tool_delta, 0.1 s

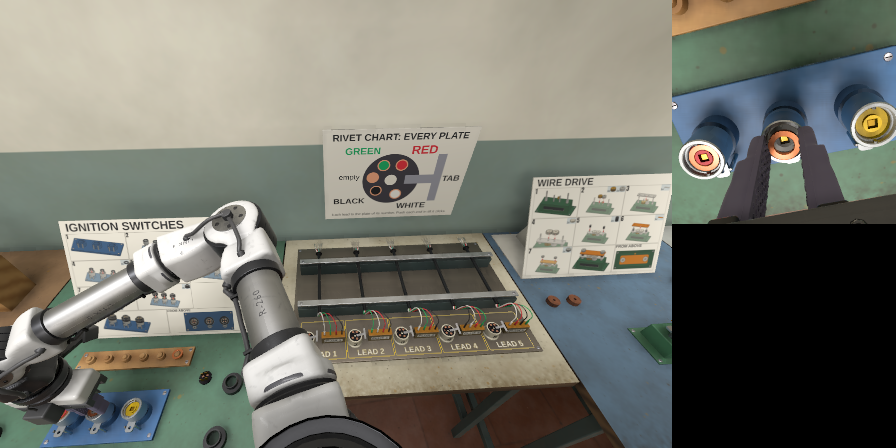R -467 612 162, -1 100 0, 100 1 6, 23. Base. Camera 676, 0 66 75, 100 0 0

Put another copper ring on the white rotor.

R500500500500500500515 B500500500
